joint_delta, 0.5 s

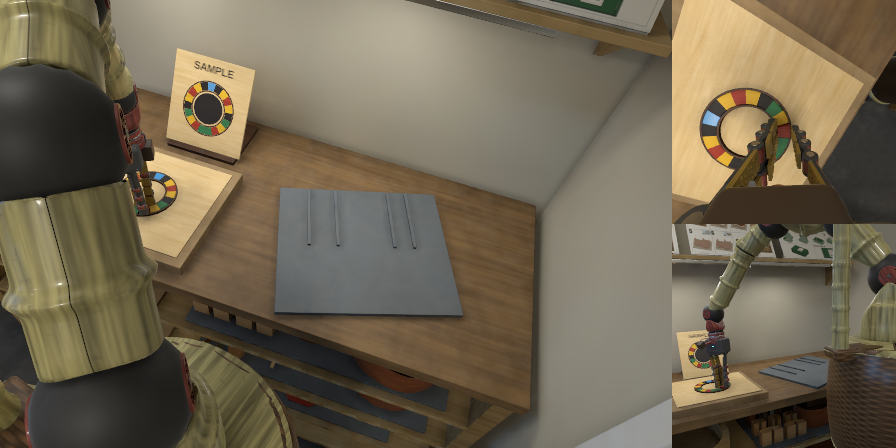R joints -49 40 35 69 2 41 97, 430 475 944, -8 -7 -99, -74 -66 11, 21. Torso joints 415. Base. Camera -10 -185 1768, 60 24 -76, 49 -86 11

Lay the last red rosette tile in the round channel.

R497461531539486410514495
